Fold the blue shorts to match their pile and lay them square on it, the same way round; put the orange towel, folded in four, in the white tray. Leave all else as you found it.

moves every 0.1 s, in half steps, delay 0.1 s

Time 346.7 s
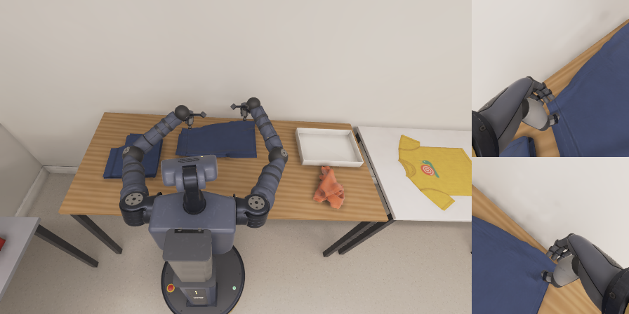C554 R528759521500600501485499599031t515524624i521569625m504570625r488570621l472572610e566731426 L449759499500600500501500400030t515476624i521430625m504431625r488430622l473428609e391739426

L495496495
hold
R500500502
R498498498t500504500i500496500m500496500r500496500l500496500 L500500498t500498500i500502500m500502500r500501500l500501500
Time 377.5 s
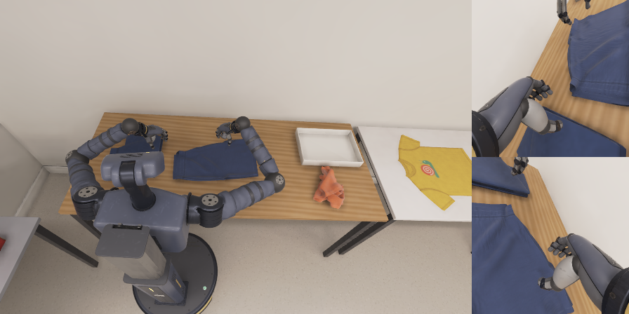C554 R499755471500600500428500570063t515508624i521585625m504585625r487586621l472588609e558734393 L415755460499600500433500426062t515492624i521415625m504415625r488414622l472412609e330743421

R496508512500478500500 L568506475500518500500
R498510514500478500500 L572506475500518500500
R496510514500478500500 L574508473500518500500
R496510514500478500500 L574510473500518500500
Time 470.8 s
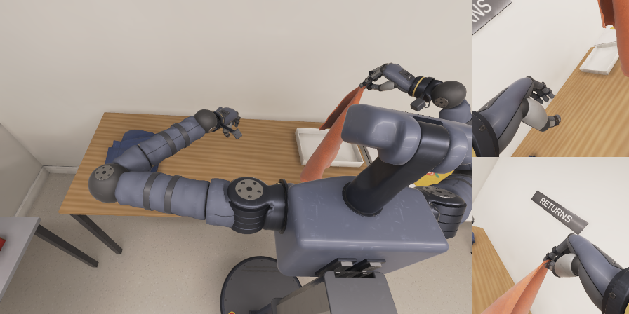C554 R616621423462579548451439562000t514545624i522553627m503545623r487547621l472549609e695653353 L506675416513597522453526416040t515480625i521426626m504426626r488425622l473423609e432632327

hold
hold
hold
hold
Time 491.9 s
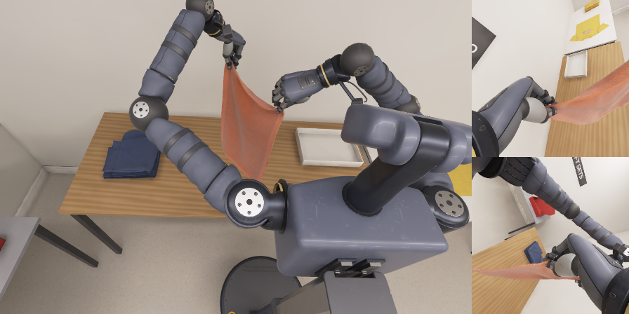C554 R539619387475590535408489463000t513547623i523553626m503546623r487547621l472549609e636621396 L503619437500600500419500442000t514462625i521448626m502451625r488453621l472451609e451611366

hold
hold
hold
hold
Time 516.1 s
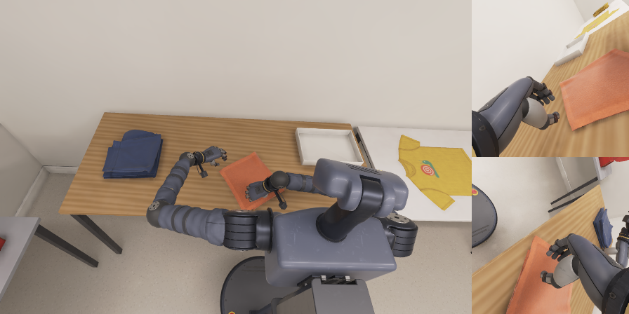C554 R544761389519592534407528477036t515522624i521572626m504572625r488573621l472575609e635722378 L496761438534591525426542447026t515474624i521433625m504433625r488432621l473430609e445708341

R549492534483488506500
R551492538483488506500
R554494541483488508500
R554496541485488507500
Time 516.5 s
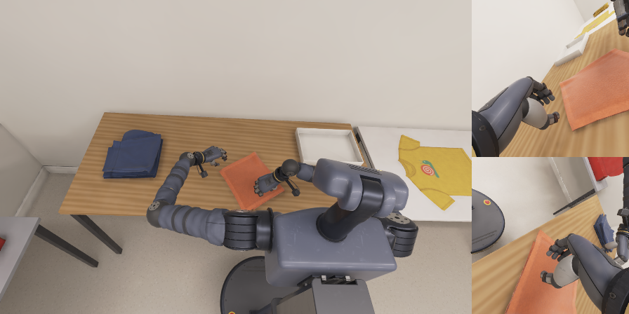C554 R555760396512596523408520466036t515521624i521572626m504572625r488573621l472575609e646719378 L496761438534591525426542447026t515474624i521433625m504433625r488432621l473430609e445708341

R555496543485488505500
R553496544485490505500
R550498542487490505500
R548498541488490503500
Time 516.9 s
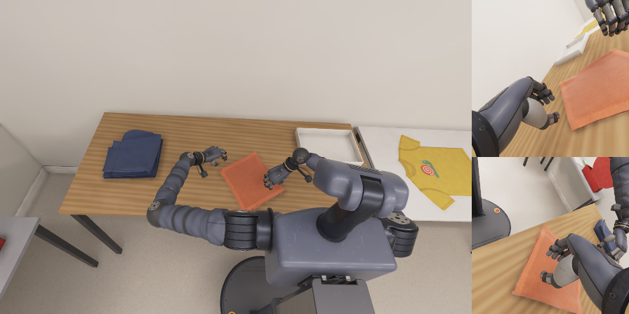C554 R566759405505599513411511456036t515521624i521572626m504572625r488573621l472575609e653716378 L496761438534591525426542447026t515474624i521433625m504433625r488432621l473430609e445708341

R548498541488490503500
R546500539489492505500
R543500537491492504500
R538500534490492502500
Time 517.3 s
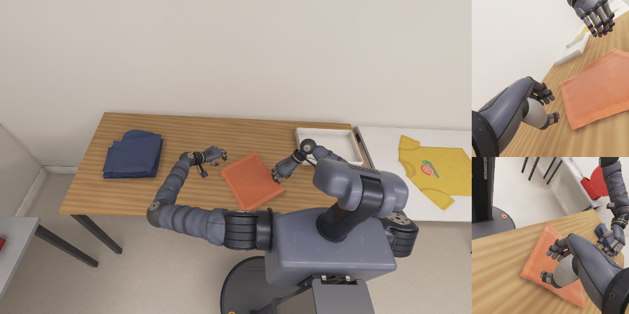C554 R576758414501600504414503449036t515521624i521572626m504572625r488573621l472575609e656713378 L496761438534591525426542447026t515474624i521433625m504433625r488432621l473430609e445708341

R523500521494496501500
hold
L500500498
hold
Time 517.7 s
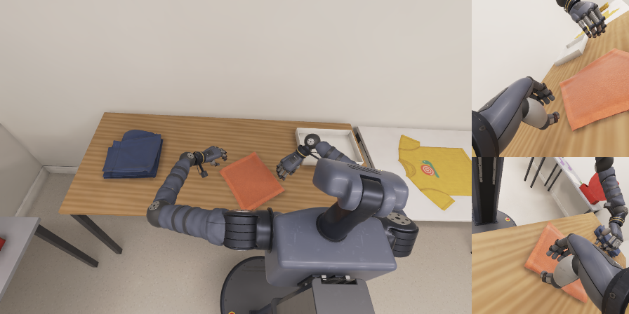C554 R582758418500600500416500446036t515521624i521572626m504572625r488573621l472575609e655712379 L496761438534591525426542447026t515474624i521433625m504433625r488432621l473430609e445708341

Rt500497500i500503500m500502500r500503500l500502500 L502500502t500498500i500502500m500502500r500502500l500502500
R498504500500498500500 L514500509498500502500t500494499
R496510501m500502500l500502500 L528500514497500505500t500498500
R494514499500498500500 L535500519495498505500t500494499i500502500m500502500
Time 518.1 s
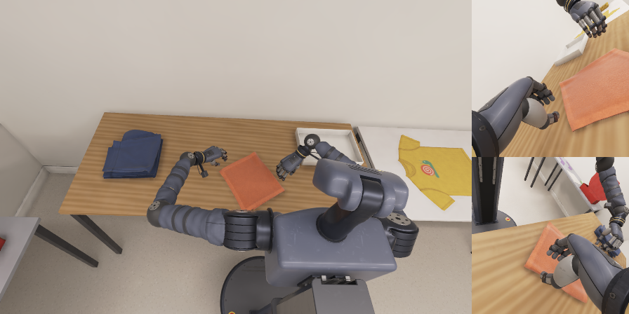C554 R581758418500600500416500446039t515520624i521574626m504573625r488574621l472576609e655712379 L497761438534591525426542447024t515473624i521434625m504434625r488433621l473431609e446709342

R496514499500496500500 L537500520495498505500t500502501i500500501m501500500
R496512499 L537500520495498507500m500499500
R496514499500496500500 L537500520495498507500m500499500
R494516499500496500500 L540502522495498507500t500501500
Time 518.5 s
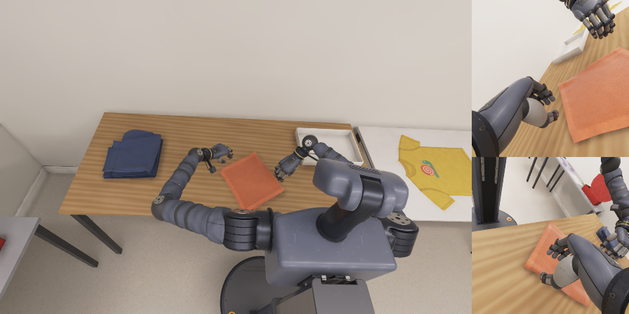C554 R580762418500600500417500444041t515519624i521575626m504575625r488575621l472577609e653713380 L505761443529593522425536445021t515471624i521435626m504435625r488434621l473432609e448709348

R494516499500496500500 L542504523495498507500i500500499e519494539
R494516499502496500500 L545504525494500508500
R496518499502496500500 L547504526494498508500
R496520499500496500500 L549506528494498510500
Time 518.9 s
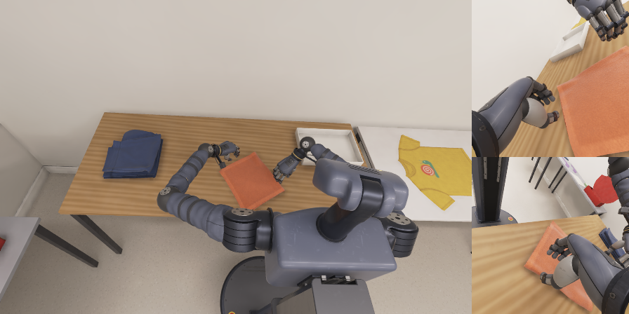C554 R579765418500600500419500441041t515519624i521575626m504575625r488575621l472577609e651714380 L512762447524595518424531443022t515472624i521435625m504434625r488434621l473432609e453708356

R495520497500496500500 L549508528494498510500
R496522499500496500500 L549508528494498510500
R496522499 L551510527494498510500
R498522498500498500500 L551510527494498510500
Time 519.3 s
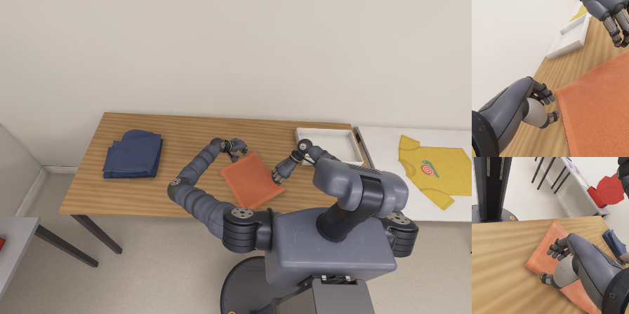C554 R578770418500600500421500439041t515519624i521575626m504575625r488575621l472577609e649716380 L524764454517598513423522440022t515472624i521434625m504434625r488434621l473432609e460708366

R498520498 L549510528492498510500
R498520500500498500500 L552512529492498510500
R498522500 L554514531494498508500e561494546
R498522500 L554520531494500508500e567494544
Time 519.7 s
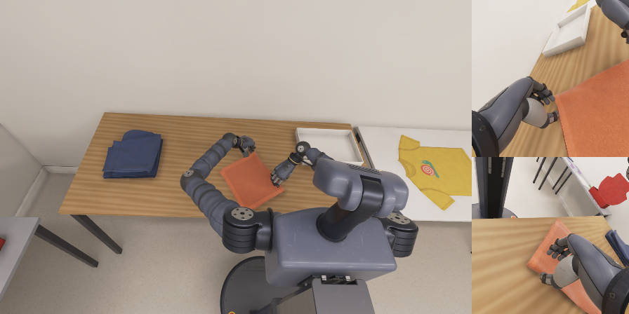C554 R577774418500600500422500438041t515519624i521575626m504575625r488575621l472577609e647717379 L535766460510599508422512438022t515472624i521434625m504434625r488434621l473432609e472707376

R500520500 L552522531496500509500
R500518498 L546524524496500509500
R502516498498500502500 L535526519495500507500
R500516500 L523526513495500505500
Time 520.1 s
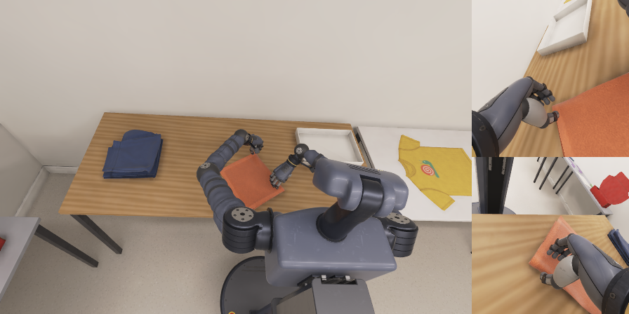C554 R577779418500600500422500438041t515519624i521575626m504575625r488575621l472577609e645719379 L546772466504600503422505438022t515472624i521434625m504434625r488434621l473432609e487707384

R498514500 L514528509497500505500
R500514500 L505530505
R500514500 L500534500
R500514500498500500500 L500536498502500498500
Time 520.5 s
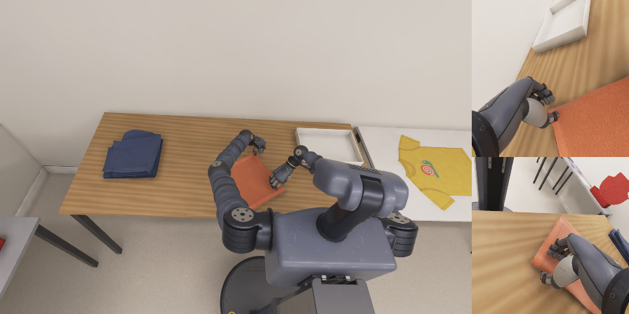C554 R577782418499600499422499437041t515519624i521575626m504575625r488575621l472577609e644720378 L549777468500600500422500438022t515472624i521434625m504434625r488434621l473432609e496708386

R500512500 L500536498
L500524498
R500504500
hold
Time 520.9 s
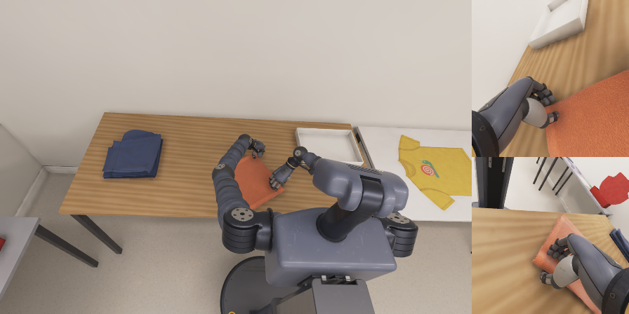C554 R577784418499600498422498437041t515519624i521575626m504575625r488575621l472577609e642720378 L549784468502600500422501438022t515472624i521434625m504434625r488434621l473432609e500711385

hold
R502502502t500505500i500495500m500497500r500496500l500495500 L500502502t500496500i500503500m500504500r500504500l500504500
R504502501m500496500 Lt500495500i500504500m500505500r500505500
R505504503t500505500i500494500m500496500r500496500l500494500 Lm500505500r500505500l500505500
R507504505t500504500i500494500m500496500r500496500l500495500 L502502502t500495500i500504500m500505500r500505500l500504500
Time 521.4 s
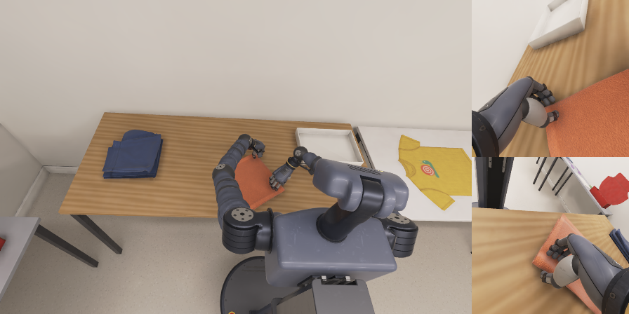C554 R577784418499600498422498437035t515522624i521572626m504572625r488573621l472573609e643720378 L549784468501600501422501438018t515470625i521437625m504438625r488437622l472435609e500711386

R507502505t500504500i500494499m500496500r500496500l500495500 L503502503t500495500i500504500m500505500r500505500l500504500
R508504506i500493499m500496500r500496500l500495500 Lt500494500m500506500r500505500l500504500
R508504507t500504500i500494500m500496501r500496500l500495500 Lt500494499i500504500m500506499r500505500l500504500
R507502505t500504500m500496500r500496500l500495500 L504502501t500493499i500504500m500506499r500505500l500504500
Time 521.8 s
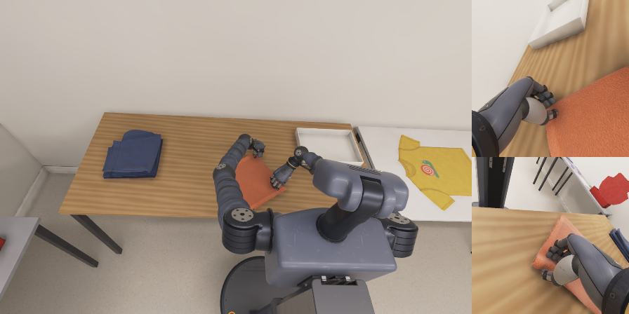C554 R578784418499600498422498437027t515526624i521567625m504568625r488568621l472568609e643720378 L549784468501600501422501438010t515467625i521441625m504442626r488443622l472439609e501711386

R507502505t500504500i500495500m500496500r500496500l500495500 Lt500493499i500504500m500506499r500505500l500504500
R505504505t500504500i500493499m500495500r500496500l500495500 L500502502i500505500m500506499r500505500l500505500
R505504505t500505500i500493499m500495500r500496500l500495500 L500502502t500498499i500506500m500507499r500505500l500505500
R507504505t500505500i500493500m500495500r500496500l501495500 L500504502i500507499m500507498l500505500
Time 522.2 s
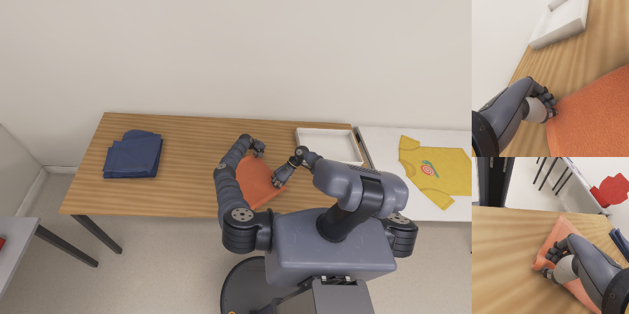C554 R579784419498600498422498437018t515530625i521562626m504563625r488563621l472561609e643720378 L550784468501600501422502438004t515464625i521444626m504446627r487449622l472445609e501711386

R508504506t500506500i500494500m500495500r500496500l501495500 L500504502i500508498m500502498l501504500
R508504506t499507500i500493500m500495500r500496500l500495500 L500504502t502481494i499508496m501506496
Rt499507500i500491499m500494500r500496500l500495500 Lt504466486i498514493m501510495
Rt499509499i500491498m500494499r500495500l500495500 Lt506457477i498519489m501513493
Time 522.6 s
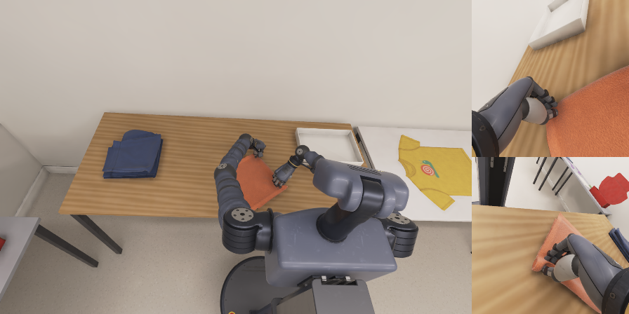C554 R580784420498600498422498437011t516533625i521558627m504559626r488559621l473555609e643719378 L550784469501600501422502438002t514466625i521450626m503448626r487453622l472450609e502711386

Rt500511499i500491498m500493499r500495500l500496500 Lt505461479i499518491
R502504502500500500500t500506498i499495498m500493499r500495500 Lt506466480
R502504502m500493499r500495500
Rt501516495i499492497m501496498r500494500 Lm504513493
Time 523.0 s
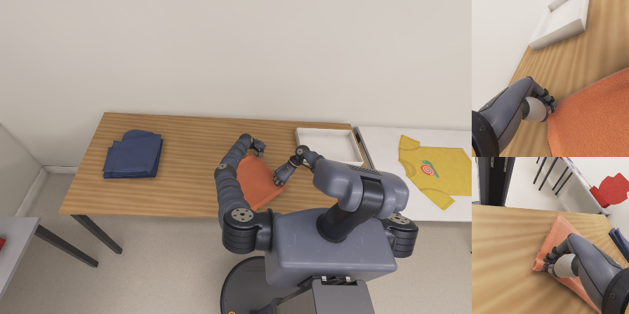C554 R580784420498600499422498437004t515535627i522552626m503554627r487553622l472549609e643719378 L550784469501600501422502438000t514455622i521450625m501448626r487453622l473451609e502711386

Rt503532488i498486494m501494496
Rt505545478i498479490m501491494
Rt506547476i499477489m501489494
R504502501m501490494 L498502502
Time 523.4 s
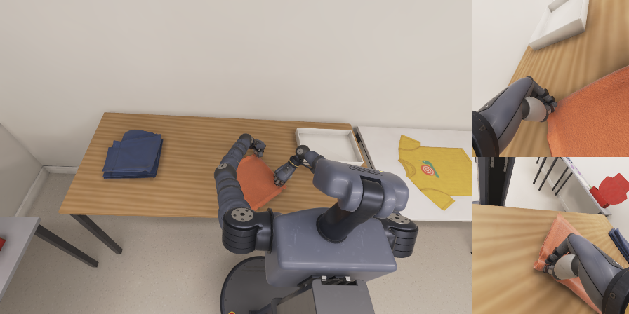C554 R580784420498600499422498437002t513535626i518551625m504552625r487548622l472549609e643720378 L550784469501600501422502438000t514454622i521450625m501448626r487453622l473451609e502711386

R507500503 L501500504
R510498506 L503498503
R512496508t506545476i498475488 L505494503
R512492508e510488506 L505492505
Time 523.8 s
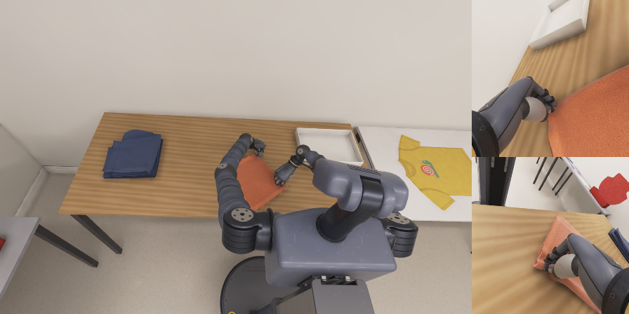C554 R581784421498600499422498437001t514537626i521552626m503553625r487548622l472549609e643719379 L551784469501600501422502438000t514454622i521450625m501448626r487453622l473451609e502711386

R510490508 L505492505t506469482
R510490508 L505490503
R510492506 L505490503
R510492506 L505492503
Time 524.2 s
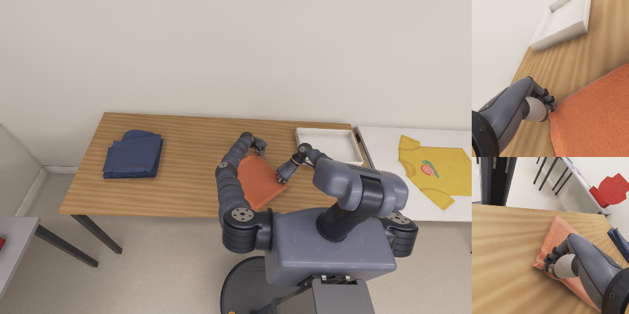C554 R583782422498600498422498437000t514537626i521552626m503553625r487548622l472549609e645717380 L552782470501600501422502438000t514453622i521450625m501448626r488453622l473451609e503710387

R507494505 L505494503
R505496503
L502496502t506469482i497521490m504514493
L500498500
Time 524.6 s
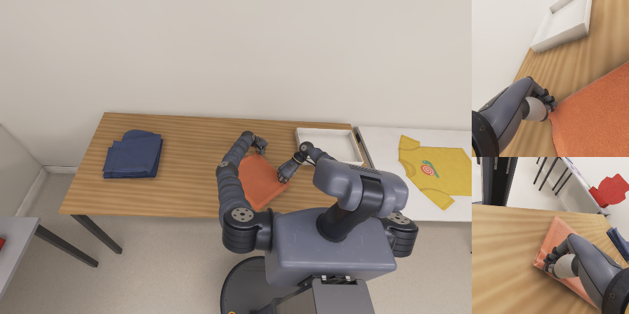C554 R585781423498600499422498437000t514537626i521552626m503553625r487548622l472549609e645717380 L552781471501600501422501438000t514453622i521450625m501448627r488453622l473451609e504709387

Li497522489m503515492
hold
Lm500517491
Lt504469481
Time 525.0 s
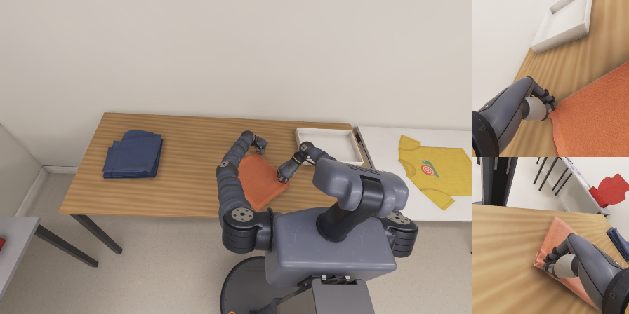C554 R585781423498600498422498437000t514537626i521552626m503553625r487547622l472549609e645717380 L552780471501600501422502438000t516453622i522448626m505447628r488453622l473451609e504709387

Lt504470482m499516491
L500498500t502481490i498514494m499508494r499494501l498494501
L500496500500500502500t500505499i500496498m499493497r500487501l498488501
L502496498498502502500t499524502i499483500m500485498r500475502l499478500
L502496498498502502500t500528503i499482500m501485499r500484499l501482500
L502494498498502502500t500521502i499485500m500487499r501492498l501489499
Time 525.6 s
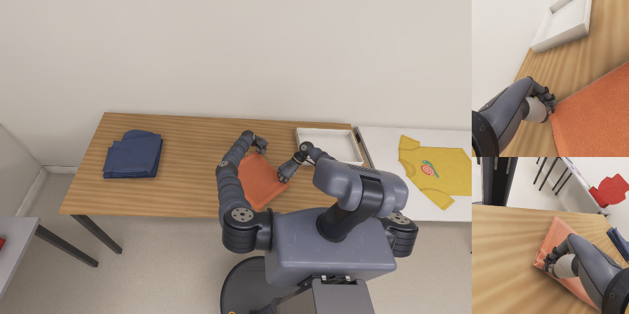C554 R585781423498600498422498437000t514537626i521552626m503553625r487547622l472549609e645717380 L552780470500600500421501438001t515459622i523444625m504441625r487439623l471439610e503709388

L500494498497502503500t500507501i499494500m500494500r500496498l501495499
L500494498497500503500t500501500
L502494498497500505500
L500494498499502504500
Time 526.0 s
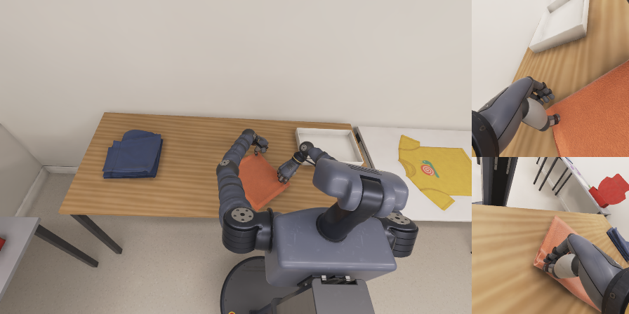C554 R585781423498600498422498437000t514537626i521552626m503553625r487547622l472549609e645717380 L553779470498600498421498439035t515478625i521429626m504429625r487429621l472427609e504707388

L500494500498502502500
L500496498498502502500
L502496498498502502500
L500496498498502502500
